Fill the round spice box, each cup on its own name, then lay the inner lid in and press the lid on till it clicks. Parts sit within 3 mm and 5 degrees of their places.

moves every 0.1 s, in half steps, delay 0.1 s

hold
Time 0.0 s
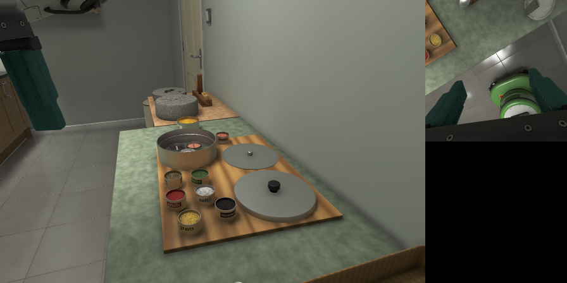C524 R460521295507600506492506401094e447477373

Re506510499
Re514526497
hold
Re507512497
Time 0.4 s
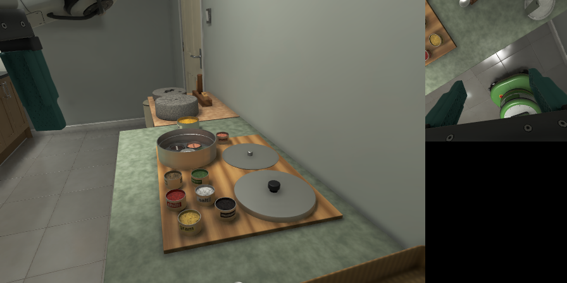C524 R460521295507600506492506401094e448480373

hold
hold
hold
B500502500
B501508500
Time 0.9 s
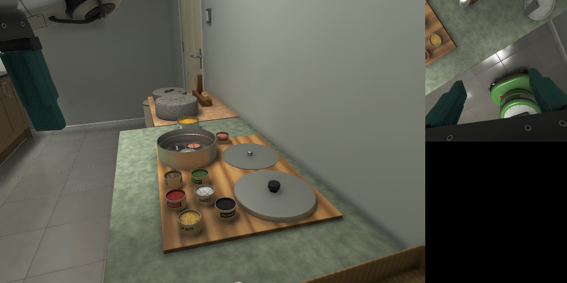C524 R460521295507600506492506401094e449480373

B503518500
B505528500
B506538500
B507546500
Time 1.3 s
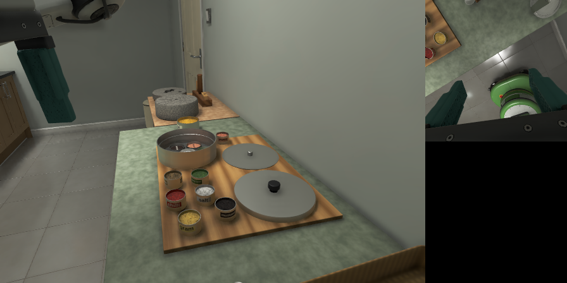C524 R460521305507600506492506401094e448480385

R499498502 B508552500
B509557500
B510561499
B510562500
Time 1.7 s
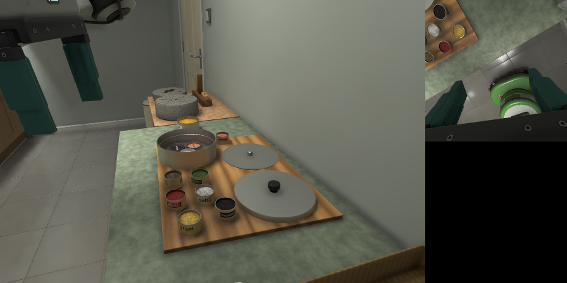C524 R458521330507600506492506401094e447480410

B509561500
B509559500
B509555500
B508549500
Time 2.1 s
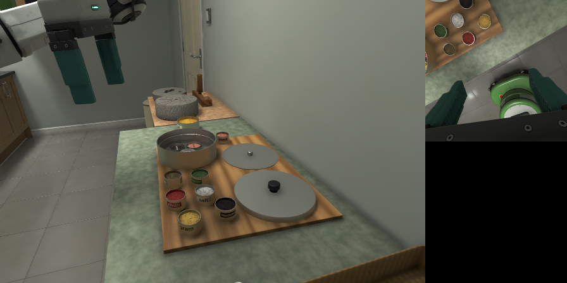C524 R457521357507600506492506401094e446480437

B506542500
B505533500
B504523500
B502513500
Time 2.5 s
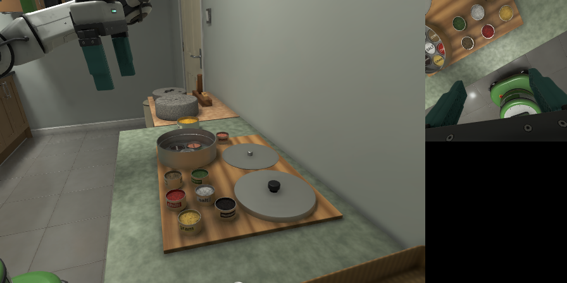C524 R456521374507600506492506401094e445480452

hold
hold
hold
hold
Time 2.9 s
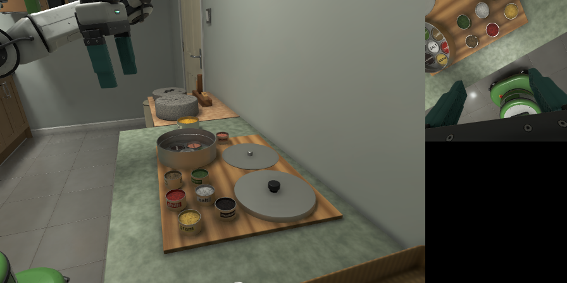C524 R456521376507600506492506401094e445480453

hold
R511516502e493492503
R523534506499500497472e488492511
R538554508497500486500e488508518
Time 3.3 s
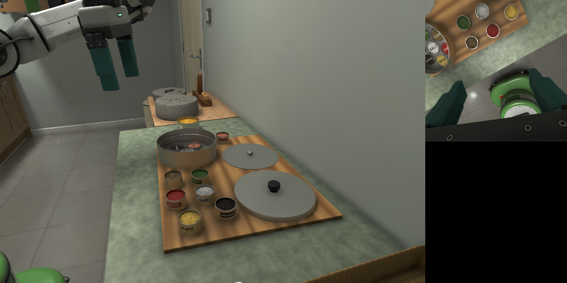C524 R458525377508600506492506401094e444479454

R551570510494502477500e491530521
R560582511493504474500e493546524
R563586511495504475500e497552522
R563588511495502475500e497556522
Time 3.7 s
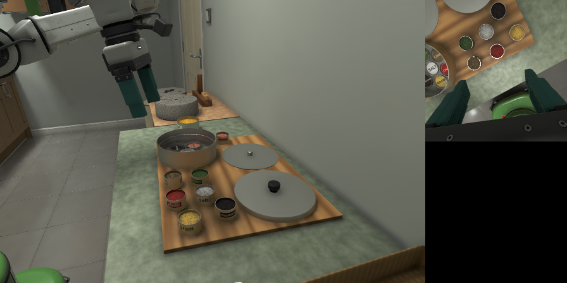C524 R470542379524597502491504401075e442488459

R564588512495502475500e496558521
R564588512495502475500e494562520
R563588511493502474500e492564516
R562586512493502474500
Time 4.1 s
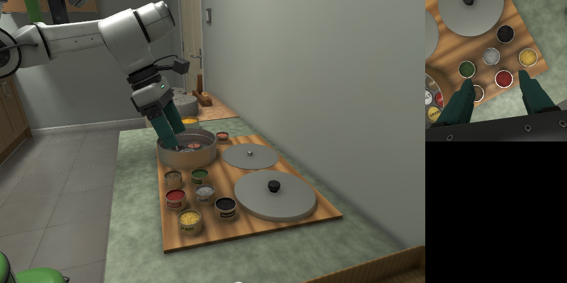C524 R484561381541591498490502401066e441501463

R562586512493502474500
R555582511494502477500
R547578509496502481500
R530564506499500487500
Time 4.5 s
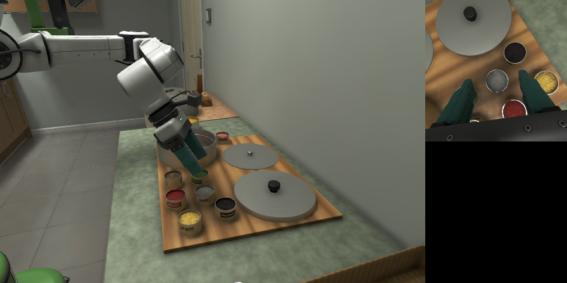C524 R495578384555583494488500401066e439515465

R517546504499500494500
R506524502
hold
hold
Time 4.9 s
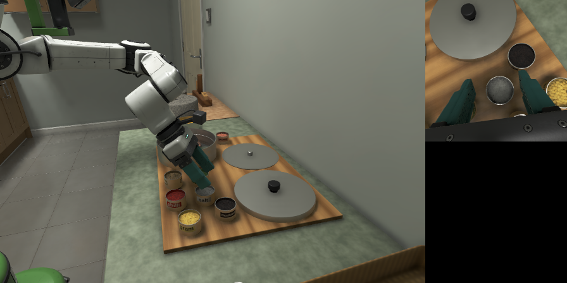C524 R498585384557582493488500401066e439519465

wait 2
R498520499
R497542498
R497550498
R498542499500500500492
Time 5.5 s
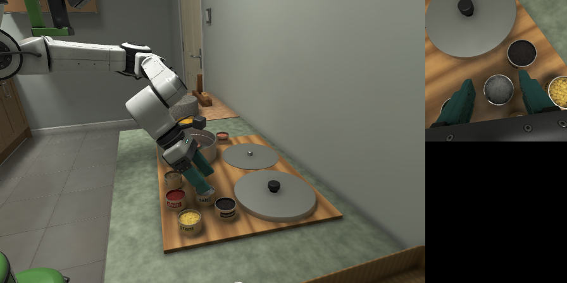C524 R497590384557582493488500401066e438523465

R500530500
R500516500
hold
hold
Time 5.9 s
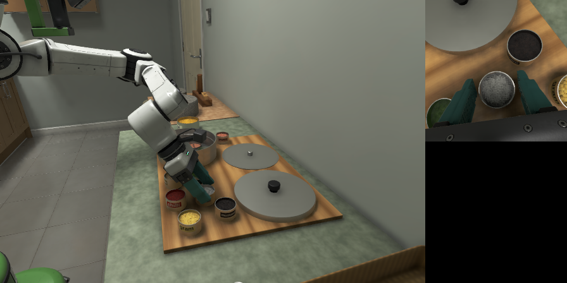C524 R497596384557582493488500401058e438526464

R500500500500500500482
hold
hold
hold
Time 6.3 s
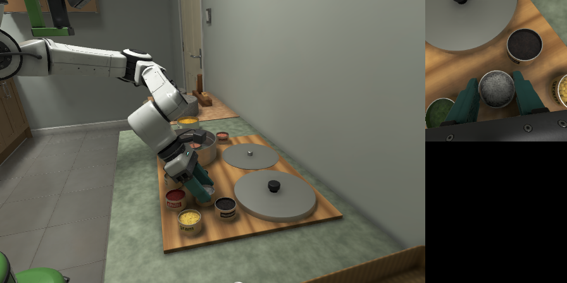C524 R497596384557582493488500401050e438526464

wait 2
R499480502
R497458508
R492440526
R488434547500498500500
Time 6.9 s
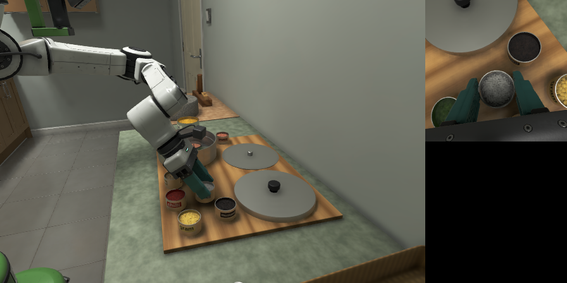C524 R497590385557582493488500401050e437521467

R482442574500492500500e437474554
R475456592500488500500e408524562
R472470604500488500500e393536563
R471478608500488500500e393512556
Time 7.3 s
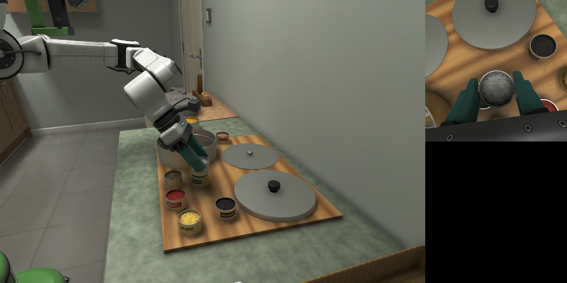C524 R492579402557582496494500400050e419521479

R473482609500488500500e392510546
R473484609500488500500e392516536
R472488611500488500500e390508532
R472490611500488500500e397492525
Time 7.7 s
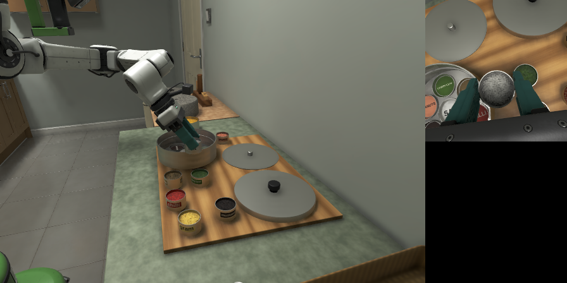C524 R487576425557582501503500400050e396523488

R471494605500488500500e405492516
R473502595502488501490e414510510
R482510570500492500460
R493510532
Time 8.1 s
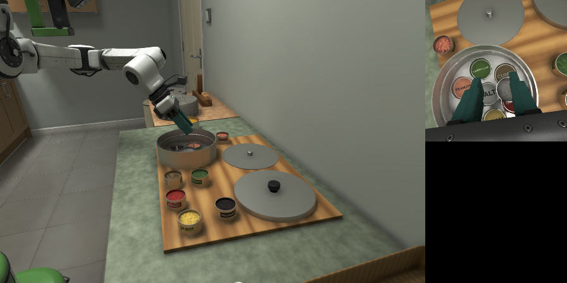C524 R481575446557582506511500401040e378524490

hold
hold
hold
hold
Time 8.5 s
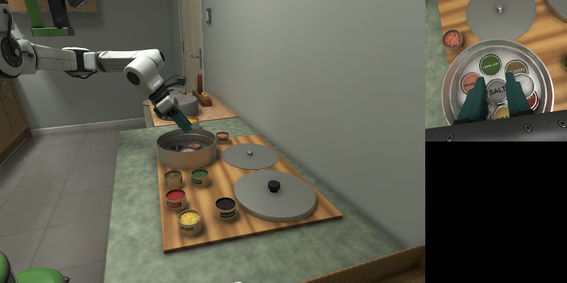C524 R480576448557582506512499401021e378524490

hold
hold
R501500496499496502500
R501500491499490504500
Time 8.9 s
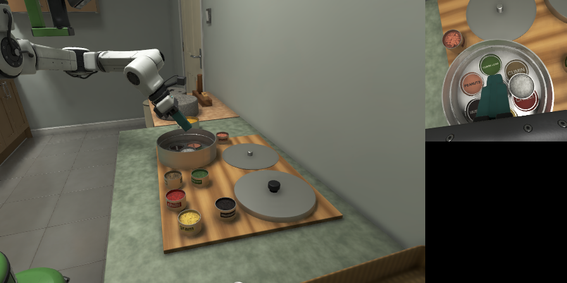C524 R480576448557582507512499401000e378524490

R501502491498482511500
R499502494497474515540
R498504496496468517540
R497502493496466517540
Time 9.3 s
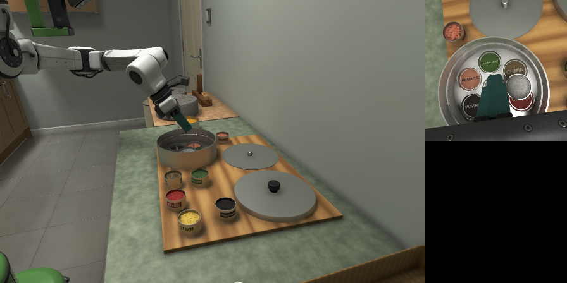C524 R480577447549586513527499404000e387523489

R497502493493466517540
R497502493492466516540
R497504491492466516540
R497502491492468516540
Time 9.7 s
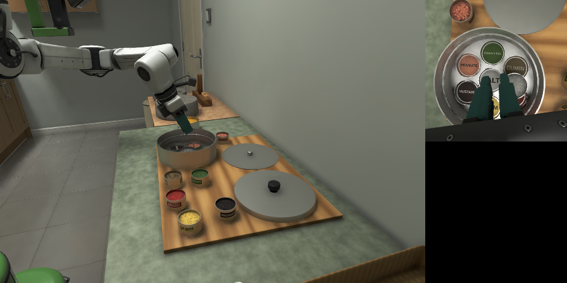C524 R480578445534592519550499414024e398523487

R498502489490468515534
R498502489488466514500
R499504487488466514500
R498504489487466513500
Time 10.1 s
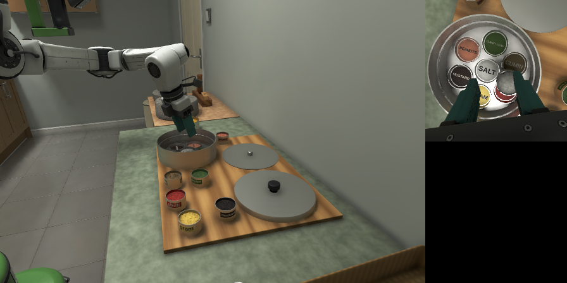C524 R479578443519597517570499429060e405525485

R498504489485468512500
R498504489485468512500
R501502488486468510500
R501502488484466509500
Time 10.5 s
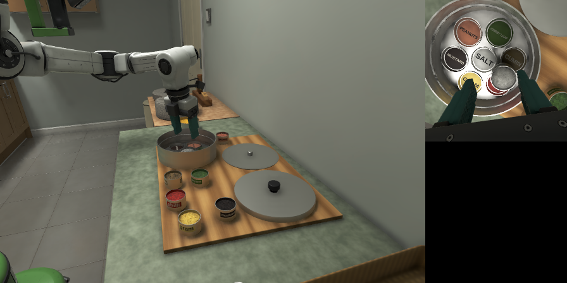C524 R479579441507599510585500447062e409529483

R498504489486468507500
R499508490487472506500
R502518489491482503500
R502528489
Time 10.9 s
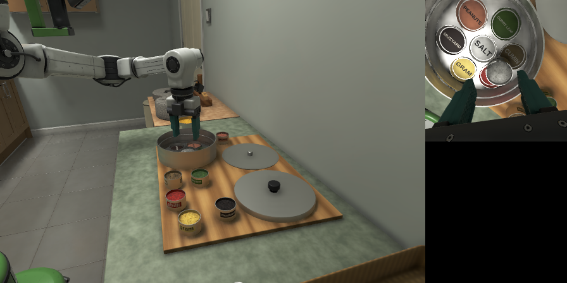C524 R479581438501600501595500467062e409533481

R501522491
hold
hold
hold
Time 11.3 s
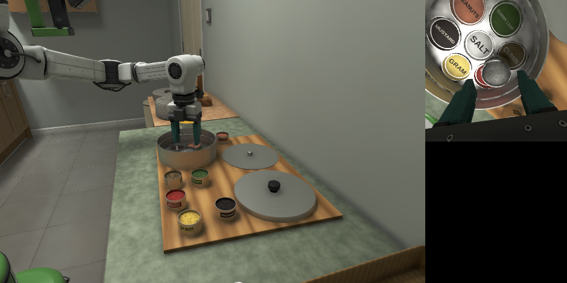C524 R479584437500600500595500469062e409535481

R500518500e501502498
R502538501
R502546501
R500540500500500500496
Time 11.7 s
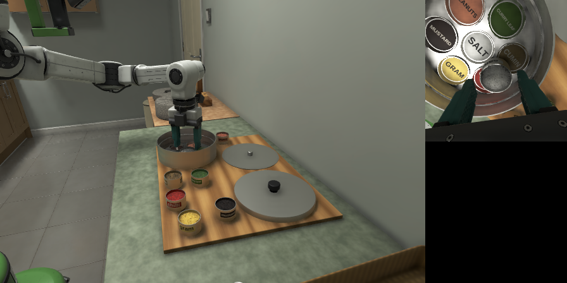C524 R480591437500600500595500469062e409537480

R498530499
R500516500
R500506500
hold
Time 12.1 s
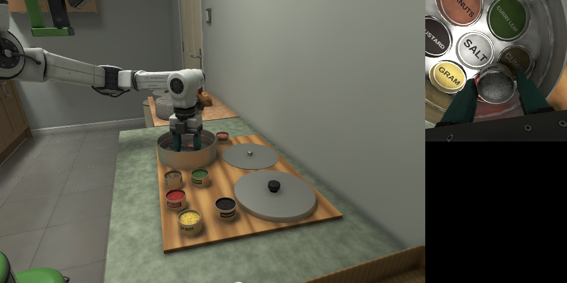C524 R480595437500600500595500468058e408540479

hold
R498500499500500500482
hold
hold
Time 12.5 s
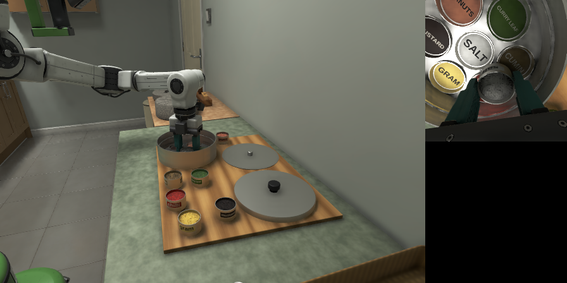C524 R479595437500600500595500468050e408540479

hold
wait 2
R498484506
R497468515500502500500
R496456531500514500500
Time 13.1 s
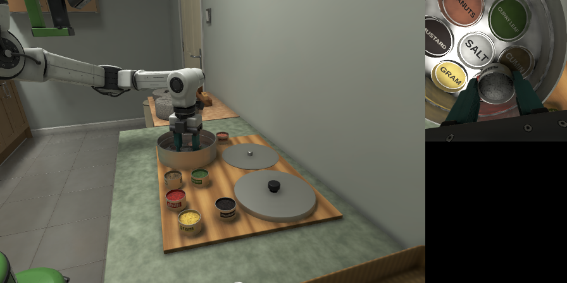C524 R479592439500600500595500468050e408538480

R495456547500524500500
R492474552500528500500
R492496548500524500500
R494518530500514500500
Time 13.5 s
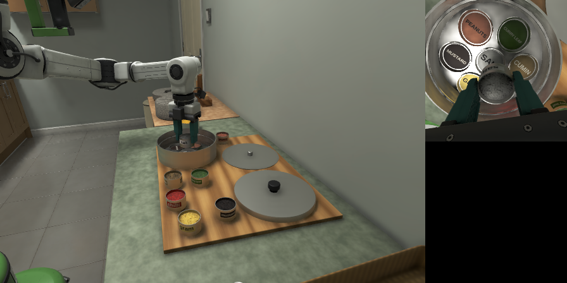C524 R478587448500600500587500451050e403534483

R499530512e493506500
R499522502
R500508500
R500500500
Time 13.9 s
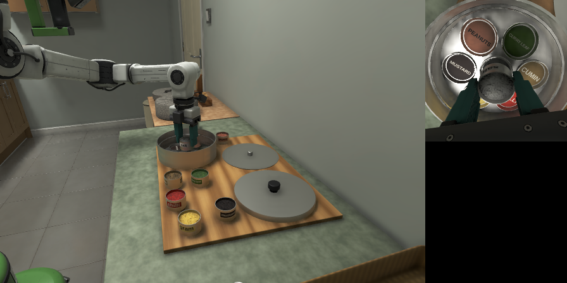C524 R478591450500600500586500450050e402535483

hold
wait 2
R500504500
R500512500
R498522499
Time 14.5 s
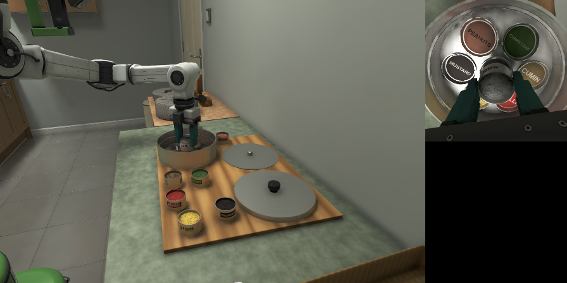C524 R478592450500600500586500450050e402536483

R498526499
R500520500
R501512498
hold
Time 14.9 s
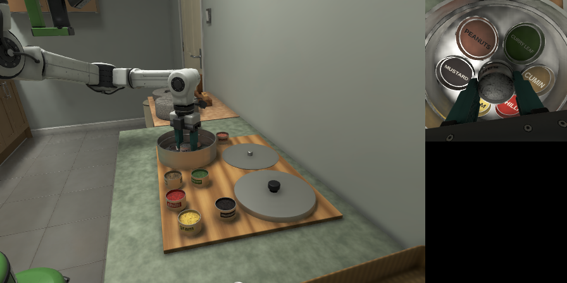C524 R478597450500600500586500450050e401538482

hold
hold
hold
R500500500500500500510
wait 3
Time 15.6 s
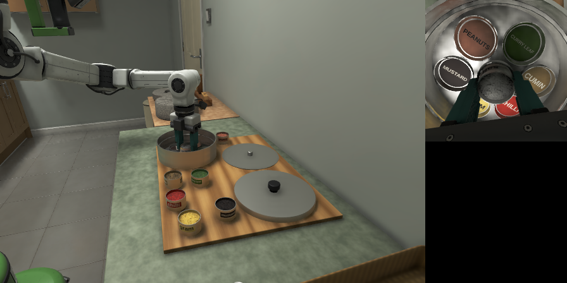C524 R478597450500600500586500450057e401538482

R500496500
R498478499
R499456494
R503438478
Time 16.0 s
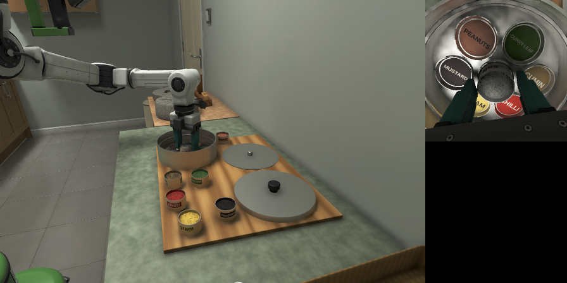C524 R478594450500600500586500450060e402536483

R504432457500502500506
R507444432500514500500
R508462412500526500500e556476484
R511482397500530500500
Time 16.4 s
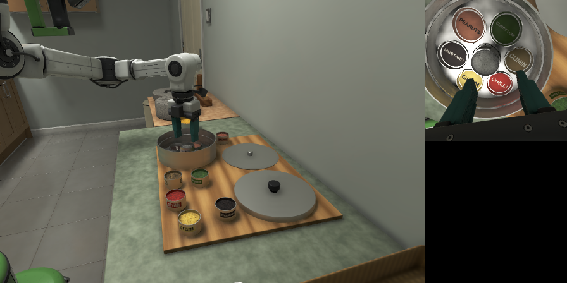C524 R479582439501600500583499444060e410531481

R509494389500530500500
R512502385500530500500
R512506385500528500500
R510508387499526502500e577500446
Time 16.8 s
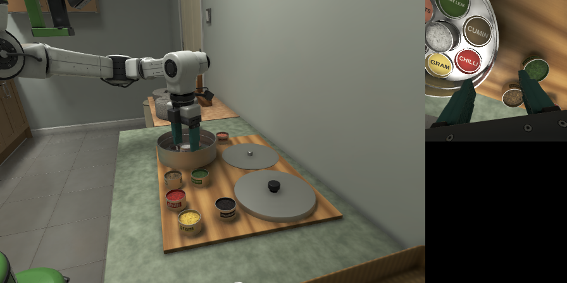C524 R481581415501600500569500427066e426531473

R510508387499526502500
R513508386500528500500
R512510385498528499500
R510508387498528499500
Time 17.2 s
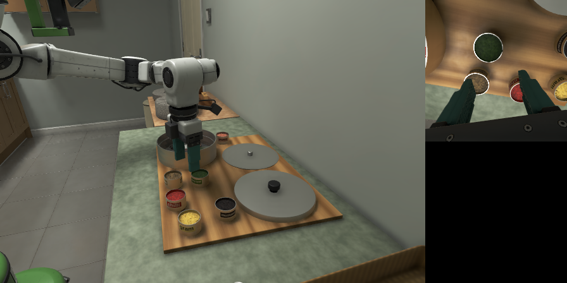C524 R484583391500600500553500415066e442532459

R511508390500530500500
R511510394500530500500e558496416
R510510406498526499500e547494426
R507512428498516499500
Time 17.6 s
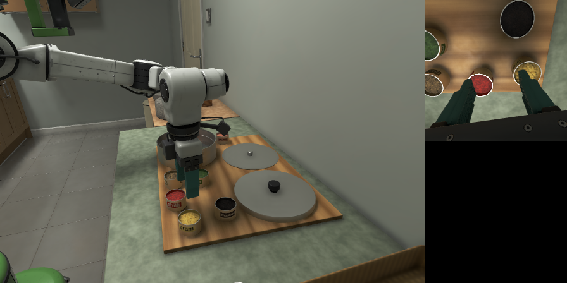C524 R486585368500600500533500406066e454531442

R504514450
R502508475
R500502493
hold
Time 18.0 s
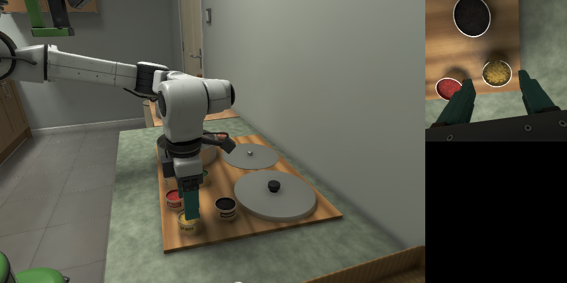C524 R487587359500600500529500404066e457532436

hold
R500520500
R500540500
R500546500
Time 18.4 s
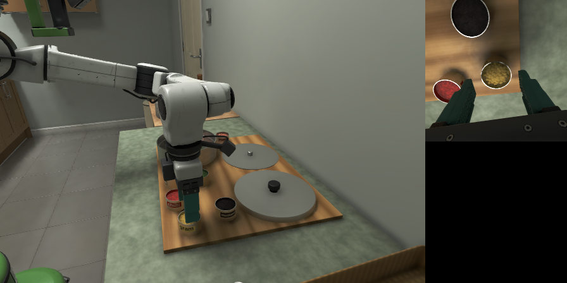C524 R487591359500600500529500404066e456535436

R500540500501500498493
R500528500
R498518499500500500500
hold
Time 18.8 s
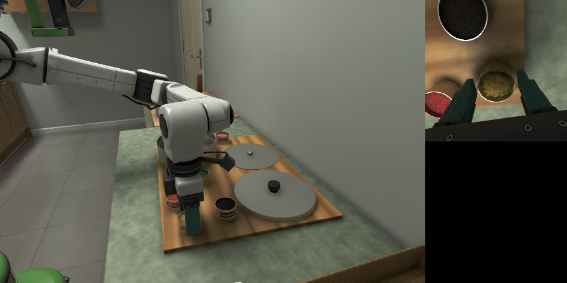C524 R487598359500600500529500404059e455538435

hold
R500498500500500500481
hold
hold
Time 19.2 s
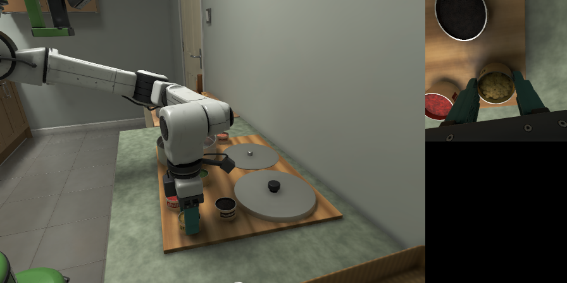C524 R487598359500600500529500404051e455539435

hold
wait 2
R499478502
R497458508
R492442526
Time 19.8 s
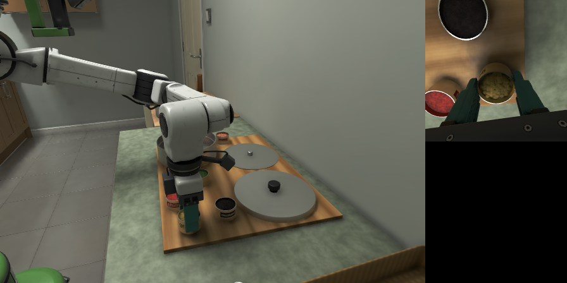C524 R487594360500600500529500404050e455537436

R487438549e486464550
R480444573500502500500
R473458590
R470474600500502500500
